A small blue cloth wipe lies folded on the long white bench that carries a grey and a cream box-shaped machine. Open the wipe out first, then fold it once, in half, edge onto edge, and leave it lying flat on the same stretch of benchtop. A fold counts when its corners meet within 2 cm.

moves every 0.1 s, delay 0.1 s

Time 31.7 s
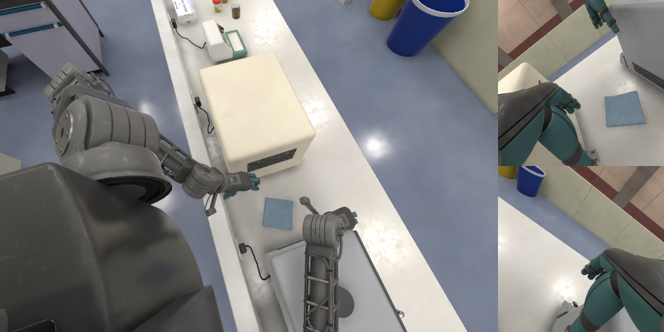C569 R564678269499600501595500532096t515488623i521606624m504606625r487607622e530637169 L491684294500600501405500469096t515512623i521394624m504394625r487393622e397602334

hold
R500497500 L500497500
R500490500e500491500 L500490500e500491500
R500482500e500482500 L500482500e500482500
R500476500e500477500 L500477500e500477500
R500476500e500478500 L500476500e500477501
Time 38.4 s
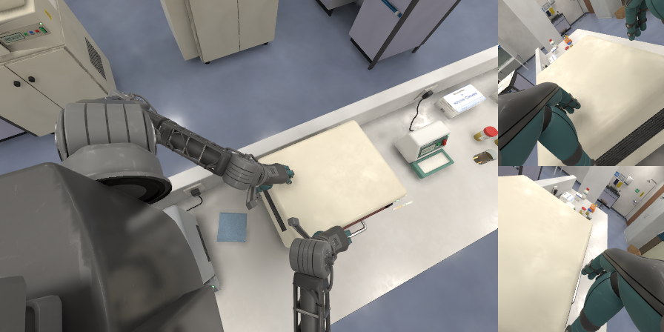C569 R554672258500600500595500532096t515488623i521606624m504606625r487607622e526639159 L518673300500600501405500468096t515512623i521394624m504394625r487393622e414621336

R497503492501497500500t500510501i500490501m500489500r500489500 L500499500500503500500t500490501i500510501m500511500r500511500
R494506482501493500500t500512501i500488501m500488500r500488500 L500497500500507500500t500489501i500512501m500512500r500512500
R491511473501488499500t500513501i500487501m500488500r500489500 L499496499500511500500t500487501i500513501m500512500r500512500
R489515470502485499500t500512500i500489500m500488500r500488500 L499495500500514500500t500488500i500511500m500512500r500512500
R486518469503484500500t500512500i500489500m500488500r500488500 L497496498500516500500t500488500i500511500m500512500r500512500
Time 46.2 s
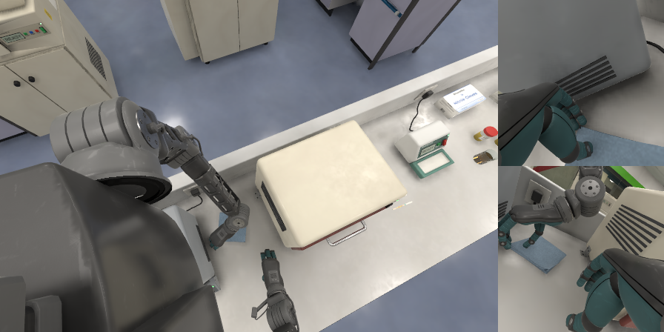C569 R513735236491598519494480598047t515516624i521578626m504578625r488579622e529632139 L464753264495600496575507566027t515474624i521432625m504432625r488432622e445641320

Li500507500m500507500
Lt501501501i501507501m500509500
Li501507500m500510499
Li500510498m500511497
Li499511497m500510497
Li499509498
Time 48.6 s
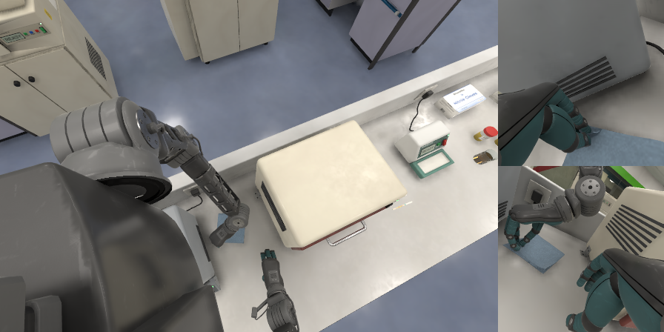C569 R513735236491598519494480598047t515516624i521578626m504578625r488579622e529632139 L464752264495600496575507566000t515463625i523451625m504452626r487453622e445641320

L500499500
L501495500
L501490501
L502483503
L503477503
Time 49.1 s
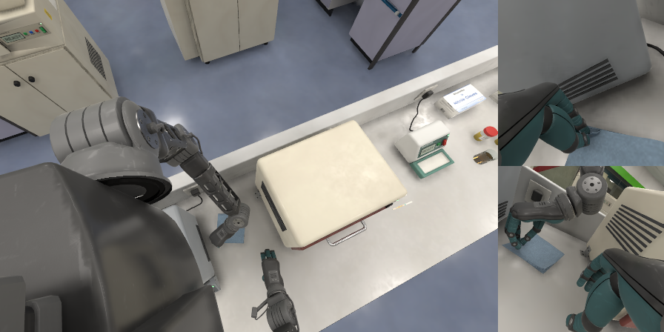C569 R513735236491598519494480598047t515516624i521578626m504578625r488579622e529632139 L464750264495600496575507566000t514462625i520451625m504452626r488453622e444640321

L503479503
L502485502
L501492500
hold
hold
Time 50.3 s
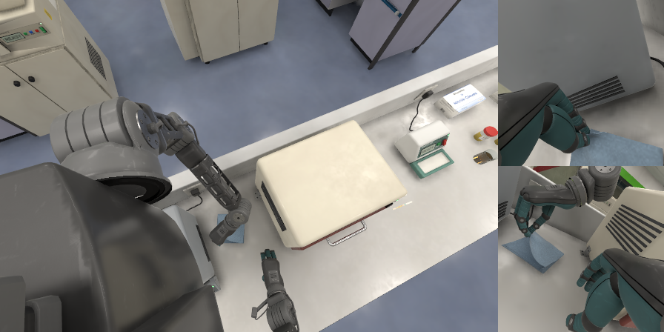C569 R513735236491598519494480598047t515516624i521578626m504578625r488579622e529632139 L466740265495600495571507570000t514462625i520451625m504452626r488453622e441636329

L506484503501482500500
L506484504501481500500
L506484504501481500500
L506484503500482500500
L506484503500482500500
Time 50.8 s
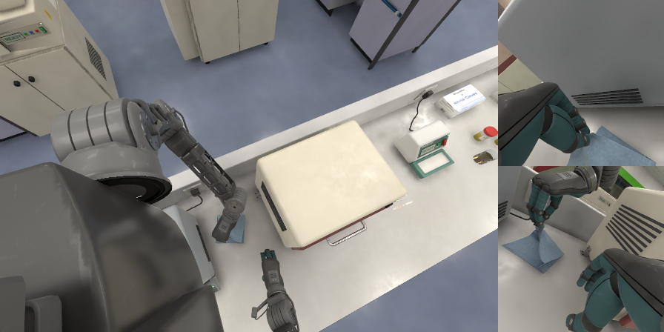C569 R513735236491598519494480598047t515516624i521578626m504578625r488579622e529632139 L470731267496600496544505590000t514463625i520450625m504452626r488453622e433630335

L506484503501482500500
L506484503501482500500
L506484503501482500500
L506484504501482500500
L506484504500482500500
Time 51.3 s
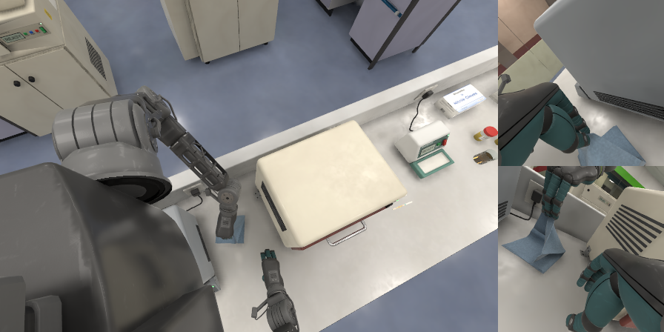C569 R513735236491598519494480598047t515516624i521578626m504578625r488579622e529632139 L473722269498600497512504599000t514463625i520450625m504452626r488453622e426623340

L506484503500482500500m501506497
L506484503501482499500
L506483503501482499500
L506483504501482500500e484488501
L507480504501482502500
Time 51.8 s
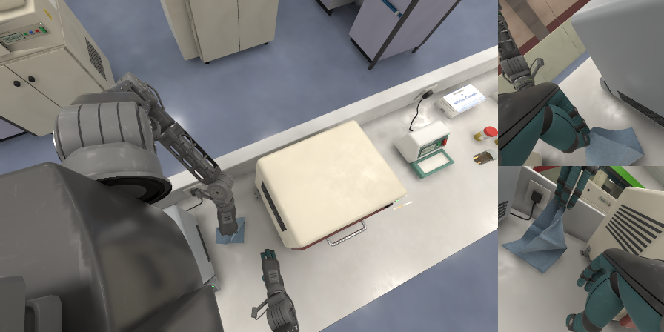C569 R513735236491598519494480598047t515516624i521578626m504578625r488579622e529632139 L476713271499600497478503598000t514463625i520450625m504452626r488453622e419615344

L508475504500483504500
L511468506500484506500
L513462508499485507500
L514460507499486508500
L513460508499486509500
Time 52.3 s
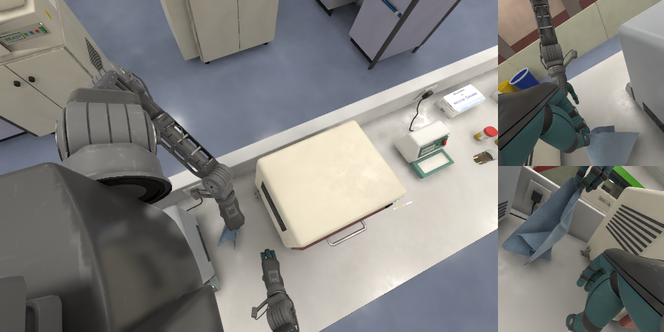C569 R513735236491598519494480598047t515516624i521578626m504578625r488579622e529632139 L481698273492600496449499586000t514463625i520450625m504452626r488453622e413608346

L513460507499485509500
L512464507499486508500
L507482505501490501500
L499502502503493494500
L494517499504496490500
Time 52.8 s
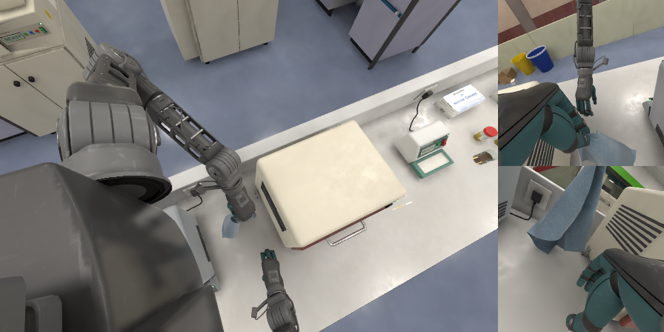C569 R513735236491598519494480598047t515516624i521578626m504578625r488579622e529632139 L487680277482598493431493572000t514463625i520450625m504452626r488453622e414600351

L492523499505499488500
L493520499505500490500
L495513499504500494500
L498507500502500497500
hold
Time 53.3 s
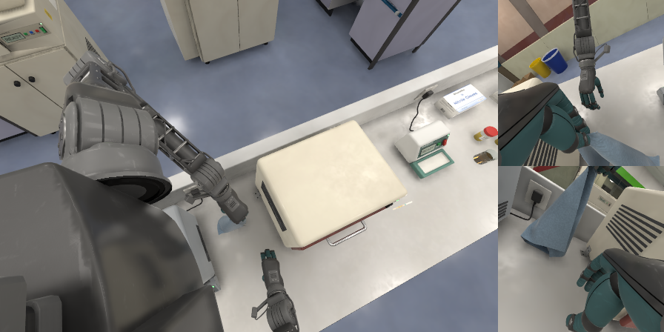C569 R513735236491598519494480598047t515516624i521578626m504578625r488579622e529632139 L484689277499600500428499569000t514463625i520450625m504453626r488453622e405602345

hold
hold
hold
hold
hold
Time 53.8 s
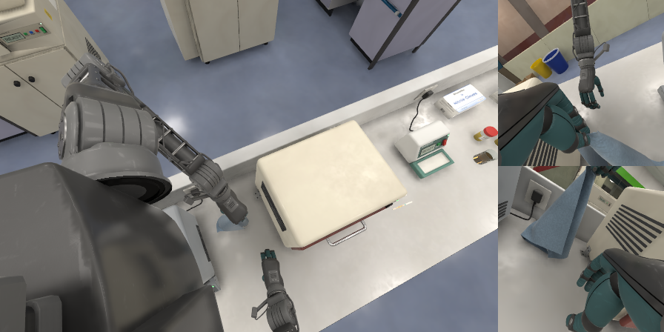C569 R513735236491598519494480598047t515516624i521578626m504578625r488579622e529632139 L484690277500600500428500569000t514463625i520450625m504453626r488453622e404602344

hold
hold
hold
hold
hold
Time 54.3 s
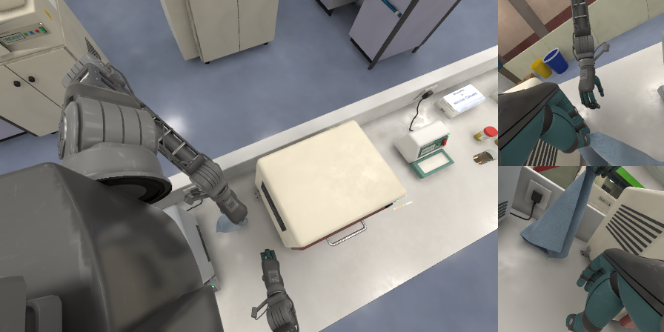C569 R513735236491598519494480598047t515516624i521578626m504578625r488579622e529632139 L484690277500600500428500569000t514463625i520450625m504453626r488453622e404602344

hold
hold
hold
hold
hold
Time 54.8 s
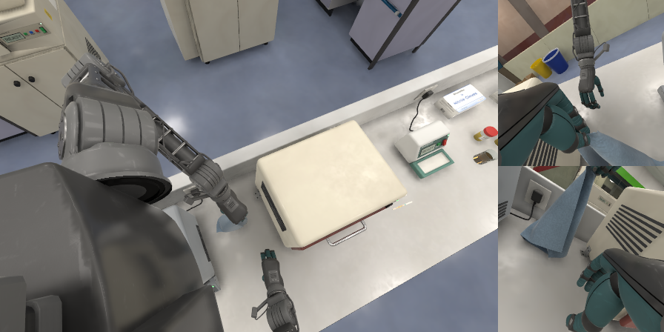C569 R513735236491598519494480598047t515516624i521578626m504578625r488579622e529632139 L484690277500600500428500569000t514463625i520450625m504453626r488453622e404602344

hold
hold
hold
hold
hold
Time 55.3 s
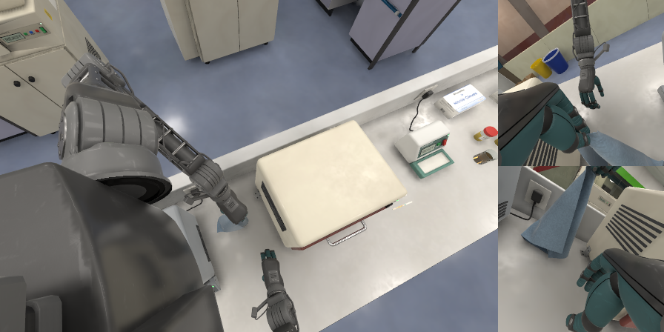C569 R513735236491598519494480598047t515516624i521578626m504578625r488579622e529632139 L484690277500600500428500569000t514463625i520450625m504453626r488453622e404602344

hold
hold
hold
hold
hold
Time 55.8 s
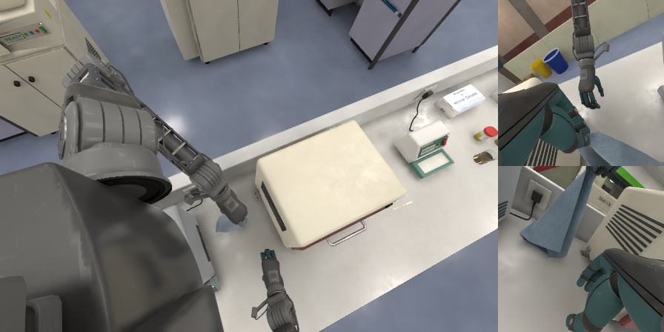C569 R513735236491598519494480598047t515516624i521578626m504578625r488579622e529632139 L484690277500600500428500569000t514463625i520450625m504453626r488453622e404602344

hold
hold
hold
hold
hold
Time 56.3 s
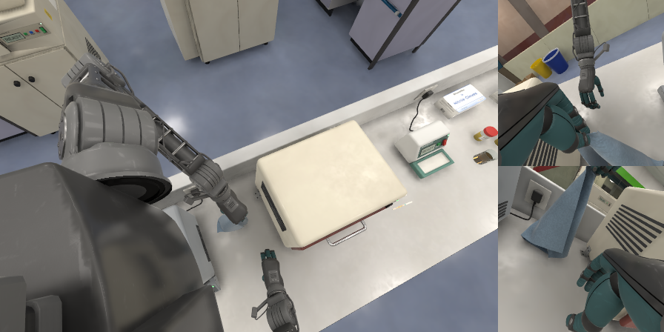C569 R513735236491598519494480598047t515516624i521578626m504578625r488579622e529632139 L484690277500600500428500569000t514463625i520450625m504453626r488453622e404602344

hold
hold
hold
hold
hold
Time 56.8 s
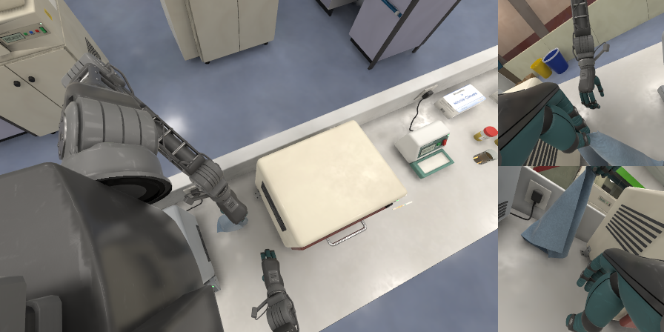C569 R513735236491598519494480598047t515516624i521578626m504578625r488579622e529632139 L484690277500600500428500569000t514463625i520450625m504453626r488453622e404602344

hold
hold
hold
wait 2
L500495500500505500500
L500490500500510500500
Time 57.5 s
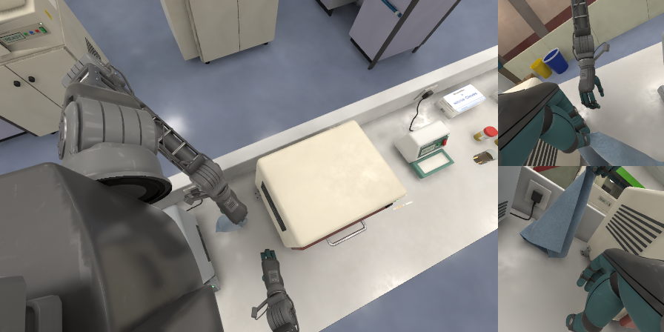C569 R513735236491598519494480598047t515516624i521578626m504578625r488579622e529632139 L484690277500600500428500569000t514463625i520450625m504453626r488453622e404602344

L501485501500514500500
L500483499500517500500
L500482500500518500500
L499482500499518500500
L498485500499517500500
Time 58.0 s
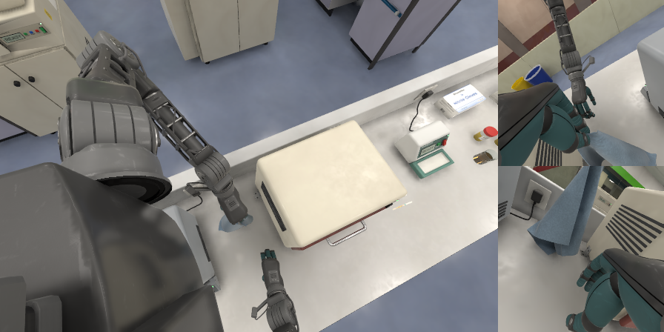C569 R513735236491598519494480598047t515516624i521578626m504578625r488579622e529632139 L484682277500600501448500585000t514463625i520450625m504453626r488453622e416595355

L498489499500517500500
L497494498500518500500
L497498498500518500500
L496500498500517500500
L495500497500517500500
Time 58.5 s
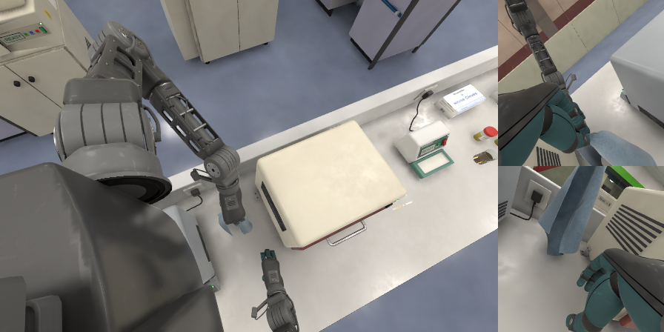C569 R513735236491598519494480598047t515516624i521578626m504578625r488579622e529632139 L483677276500600500479500598000t514463625i520450625m504453626r488453622e422593358

L495500498500518500500
L496500498500518500500
L496501498500517500500
L495501498500517500500e503517493
L495500498500517501500e504517493
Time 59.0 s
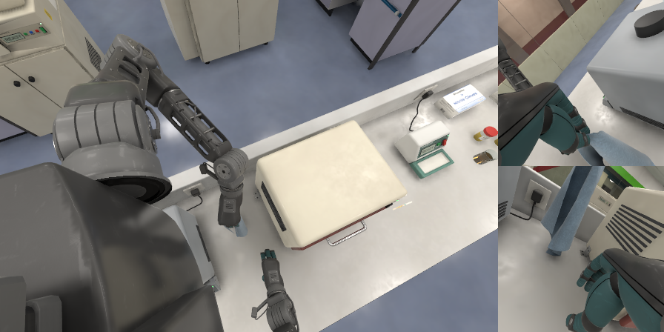C569 R513735236491598519494480598047t515516624i521578626m504578625r488579622e529632139 L481677275500600500511500599000t514463625i520450625m504453626r488453622e424600356

L496500498500517500500
L497505498500515500500
L497512498500512500500
L498521499
L499527500501502500500
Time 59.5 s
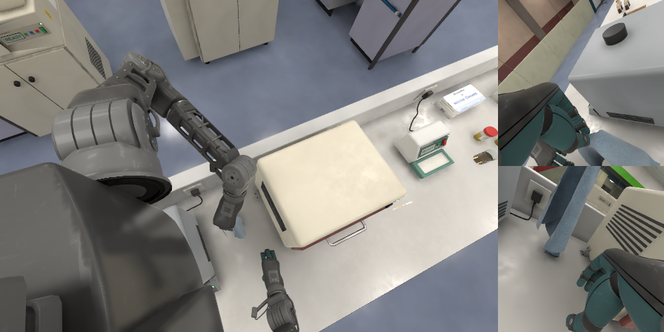C569 R513735236491598519494480598047t515516624i521578626m504578625r488579622e529632139 L478680274500600499539500592000t514463625i520450625m504453626r488453622e427609352

L499523500t503480493
L500516500500500500500
L500508501
L500502500
hold
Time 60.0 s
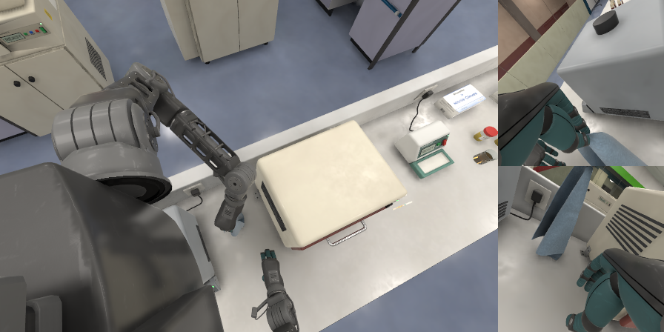C569 R513735236491598519494480598047t515516624i521578626m504578625r488579622e529632139 L478690274500600500541500591000t514463625i520450625m504452626r488453622e427613349

hold
hold
hold
hold
hold
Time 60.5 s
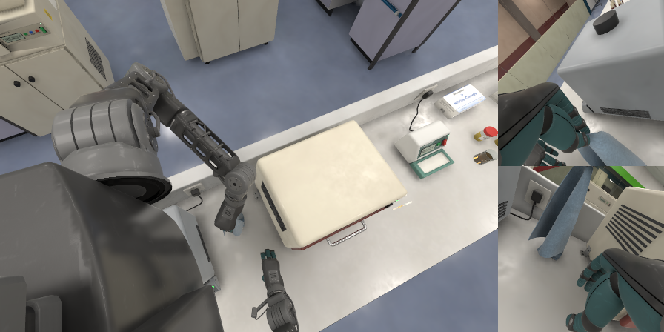C569 R513735236491598519494480598047t515516624i521578626m504578625r488579622e529632139 L478690274500600500540500591000t514463625i520450625m504452626r488453622e427613349

hold
hold
hold
hold
hold
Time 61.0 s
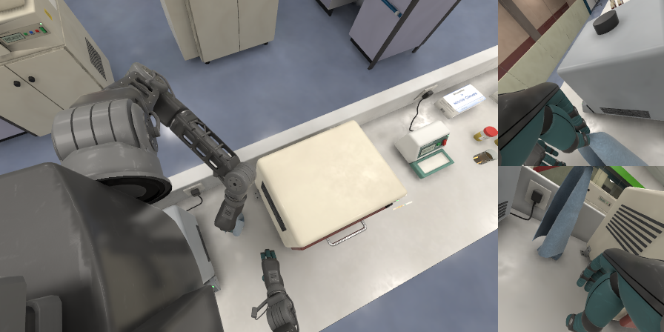C569 R513735236491598519494480598047t515516624i521578626m504578625r488579622e529632139 L478690274500600500540500591000t514463625i520450625m504452626r488453622e427613349

hold
hold
hold
hold
hold
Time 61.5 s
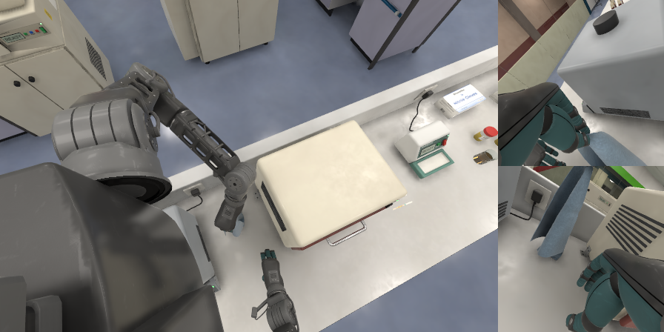C569 R513735236491598519494480598047t515516624i521578626m504578625r488579622e529632139 L478690274500600500540500591000t514463625i520450625m504452626r488453622e427613349

hold
hold
hold
hold
hold
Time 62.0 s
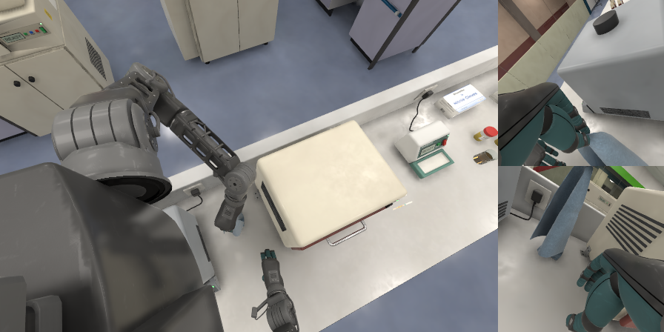C569 R513735236491598519494480598047t515516624i521578626m504578625r488579622e529632139 L478690274500600500540500591000t514463625i520450625m504452626r488453622e427613349

hold
hold
hold
hold
hold
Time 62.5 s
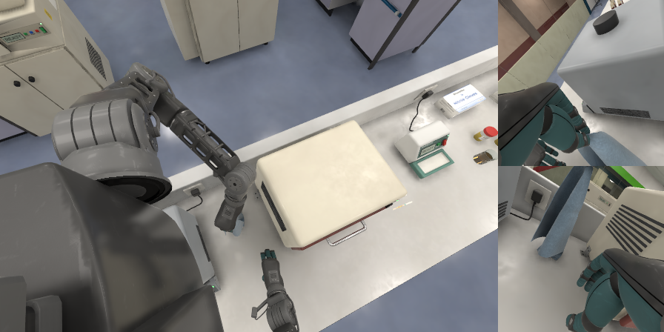C569 R513735236491598519494480598047t515516624i521578626m504578625r488579622e529632139 L478690274500600500540500591000t514463625i520450625m504452626r488453622e427613349

hold
hold
hold
hold
hold
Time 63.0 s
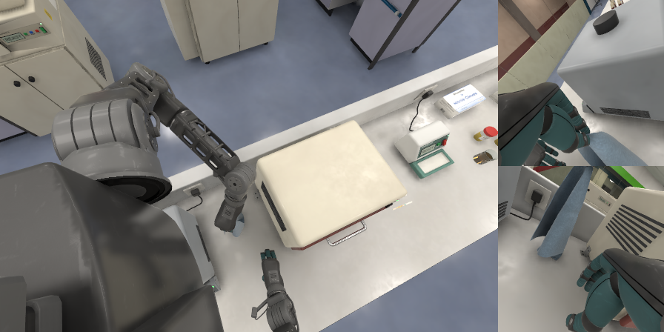C569 R513735236491598519494480598047t515516624i521578626m504578625r488579622e529632139 L478690274500600500540500591000t514463625i520450625m504452626r488453622e427613349

hold
hold
hold
hold
hold
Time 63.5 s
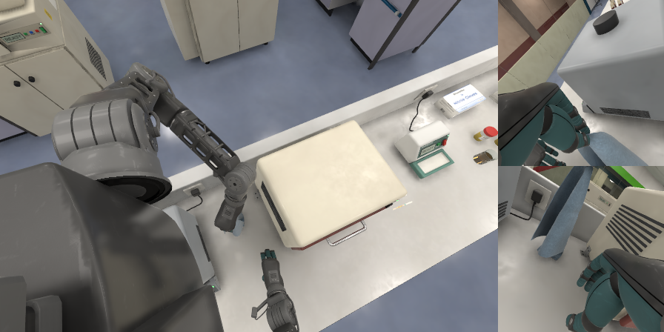C569 R513735236491598519494480598047t515516624i521578626m504578625r488579622e529632139 L478690274500600500540500591000t514463625i520450625m504452626r488453622e427613349

hold
hold
hold
hold
hold
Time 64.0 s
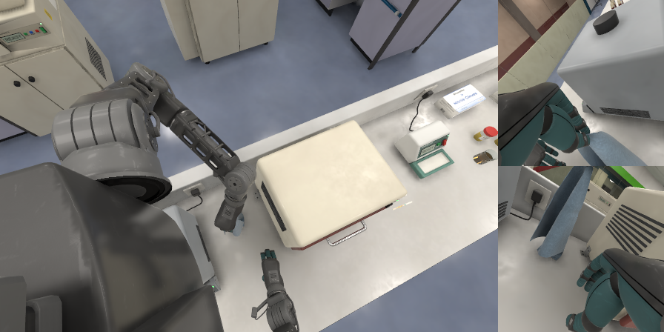C569 R513735236491598519494480598047t515516624i521578626m504578625r488579622e529632139 L478690274500600500540500591000t514463625i520450625m504452626r488453622e427613349

hold
hold
hold
hold
hold
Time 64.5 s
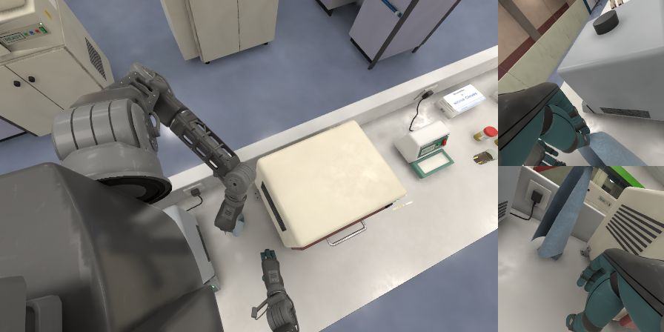C569 R513735236491598519494480598047t515516624i521578626m504578625r488579622e529632139 L478690274500600500540500591000t514463625i520450625m504452626r488453622e427613349

hold
hold
hold
hold
R496501501501497499500t500501500i500499500r500497500
R492501503502493497500t500508499i500495499m500498499
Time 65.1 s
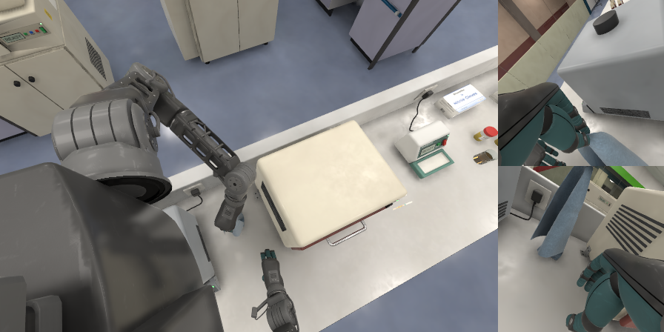C569 R513735236491598519494480598047t515516624i521578626m504578625r488579622e529632139 L478690274500600500540500591000t514463625i520450625m504452626r488453622e427613349

R489501505502490496500t500502500i500497500m500497500
R487502506503488495500t500509499i500495499m500497500
R484502507504486494500t500498501i500501501m500499501
R482503507504485494500i500501500
R482502508504484494500
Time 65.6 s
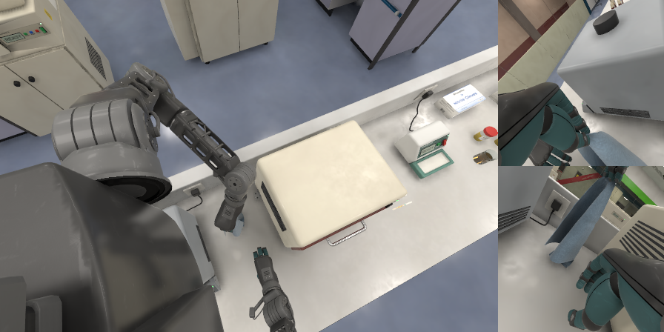C569 R506736239495597523474477594036t515523624i521573625m504575625r488576622e531632143 L478690274500600500540500591000t514463625i520450625m504452626r488453622e427613349

R482503507504484494500t500498500
R482503507504485494500
R482503507504485494500
R483502508504484494500
R483502508504484494500
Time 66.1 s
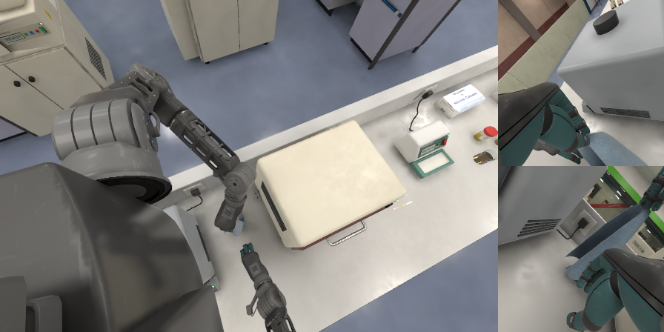C569 R497738243499595530445475580041t515519624i521575625m504575626r488576622e533634152 L478690274500600500540500591000t514463625i520450625m504452626r488453622e427613349

R482502508504485494500
R482503507504485494500
R482503507504484494500
R483502508504484493500
R482502508504485494500
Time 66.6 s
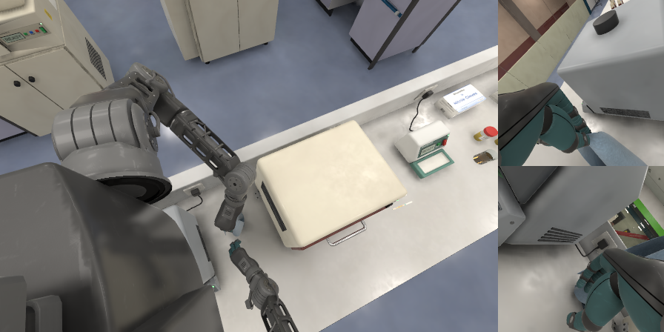C569 R487739247500593537422477558042t515518624i521575625m504575626r488576622e535634162 L478690274500600500540500591000t514463625i520450625m504452626r488453622e427613349

R482502507504485494500
R482503507504484494500
R483503508504484494500
R483502509504484494500
R484503509504485493500
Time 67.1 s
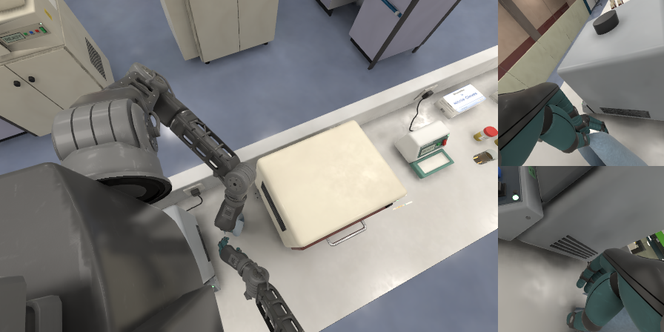C569 R478740252499589545406484531042t515518624i521575625m504575626r488576622e535634175 L478690274500600500540500591000t514463625i520450625m504452626r488453622e427613349

R485504512503485492500
R488505515501486491500
R491505519501487491500
R492505521501489492500e488494534
R492503522500494495500e485499524
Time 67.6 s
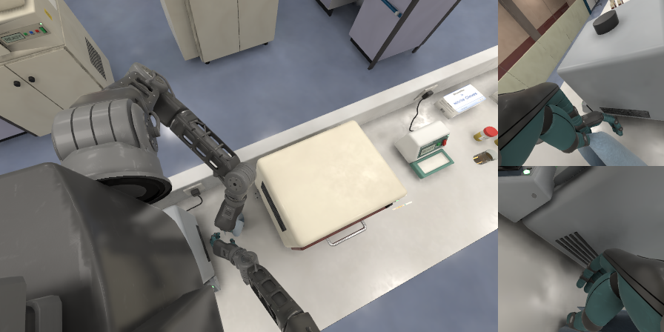C569 R470743259500587549400498504042t515518624i521575625m504575626r488576622e532631194 L478690274500600500540500591000t514463625i520450625m504452626r488453622e427613349

R492502522
R494501518
R496501513
R498501507
hold
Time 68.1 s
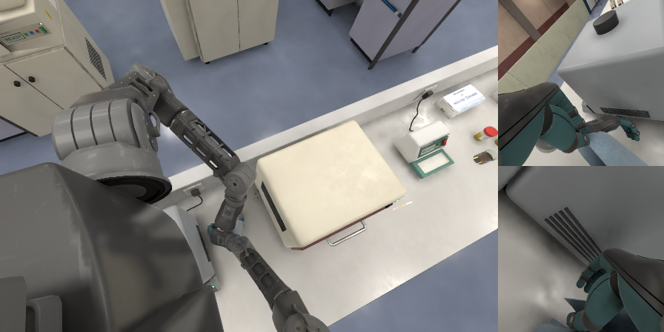C569 R467744269501587549400502498042t515518624i521575625m504575626r488576622e525631203 L478690274500600500540500591000t514463625i520450625m504452626r488453622e427613349

hold
hold
hold
hold
hold
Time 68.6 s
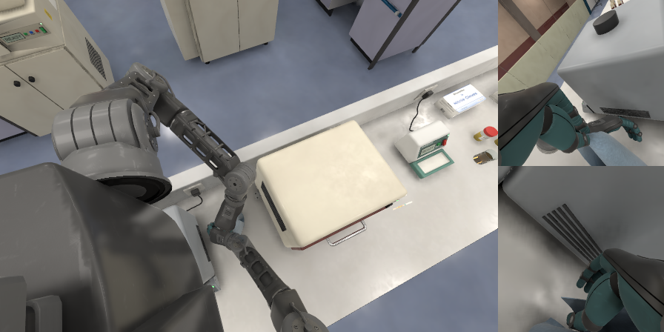C569 R467744270501587549400502499042t515518624i521575625m504575626r488576622e524632203 L478690274500600500540500591000t514463625i520450625m504452626r488453622e427613349

hold
hold
R501500498t500505500i500496500m500494500r500495500
R503500496e503502493
R504500495t500505500i500496500m500494500r500495500e503503491
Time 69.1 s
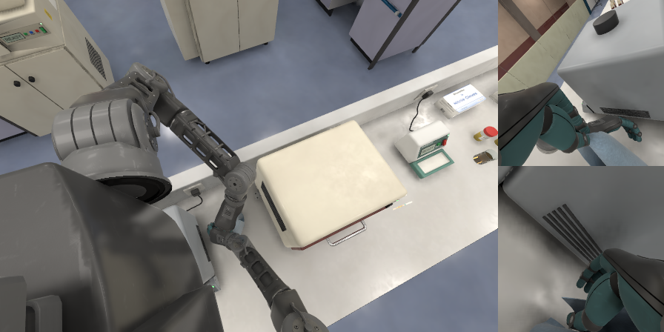C569 R467744270501587549400502499040t515519624i521574625m504574626r488575622e525632203 L478690274500600500540500591000t514463625i520450625m504452626r488453622e427613349

R503500496t500504500i500496500m500494500r500495500
R502500498t500504500i500496500m500494500r500495500
Rt500504500i500496500m500494500r500495500
Rt500505500i500496500m500494500r500495500
Rt500505500i500496500m500494500r500495500
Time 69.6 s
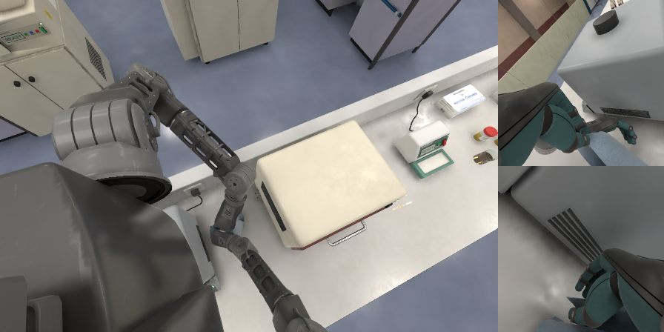C568 R470743270501587549400502498024t515526625i521567625m504564626r488566622e528631202 L480689276500600500540500592000t514463625i520450625m504452626r488453622e428612351

Rt500505500i500496500m500494499r500495500
Rt500505500i500496500m500494499r500494500
Rt500505500i500495500m500494500r500494500
Rt500505500i500495500r500494500
Rt500505500i500495500m500496500r500494500
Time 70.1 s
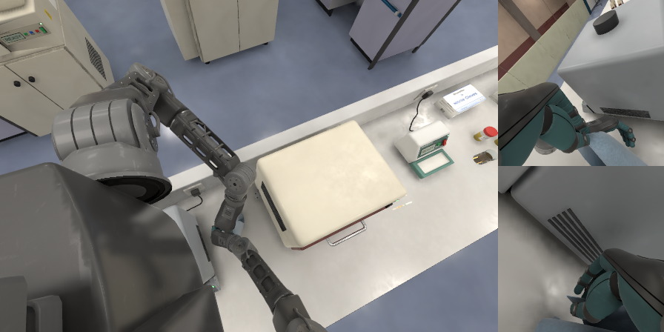C568 R470743270501587549400502498009t515534625i521561625m504555625r488558622e528631202 L480689276500600500540500592000t514463625i520450625m504452626r488453622e429612351

Rt499505500i500495500r500495500
Rt499505500i500495500m500495500r500494500
Rt500505500i500495500m500495500r500494500
Rt500506500i500495500
Rt500507499i500494499
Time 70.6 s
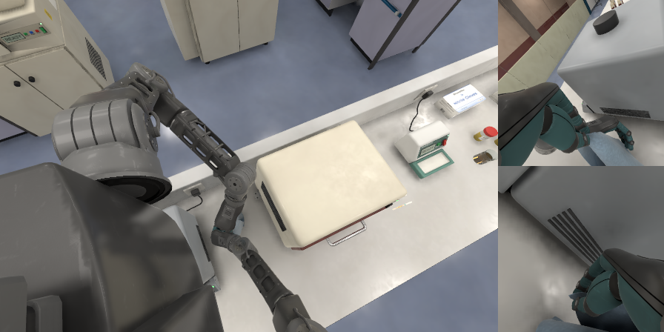C568 R470743270501587549400502498000t515539625i521554626m504549626r487549622e528631202 L480689276500600500540500592000t514463625i520450625m504452626r488453622e429612351

Ri500495499
Rt501512496i499493497m500495497
Rt501518493i499490496m501493496
Rt502522491i499488495m501492496
hold
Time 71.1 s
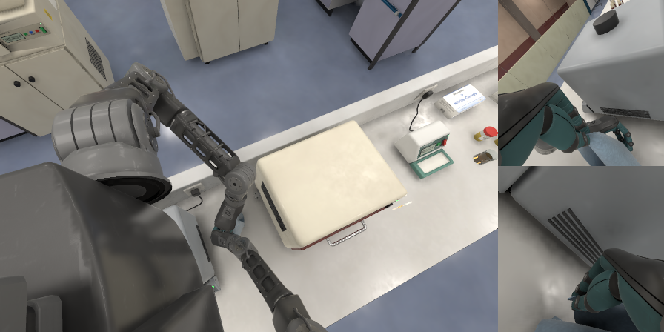C568 R470743270501587549400502498000t515539626i521551626m504548626r488547622e528631202 L480689276500600500540500592000t514463625i520450625m504452626r488453622e429612351

hold
Rt502523492
hold
hold
R498496500499501501500 L502500502500497500500
R497492501498503502500 L504500505500493500500
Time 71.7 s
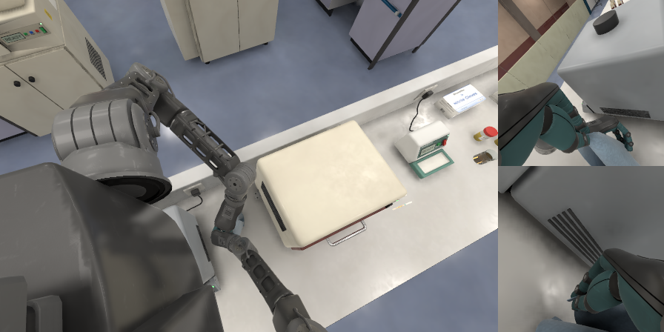C568 R470743270501587549400502498000t515540626i522550625m504548626r488547622e528631202 L480689276500600500540500592000t514463625i520450625m504452626r488453622e429612351

R495487502497505502500e510492504 L505501508500489500500
R493484501497507503500 L505501509500486500500
R492481502496508504500 L507500510499484500500
R493479502496508504500 L507500511499483500500
R492479503496508504500 L507501512500482500500
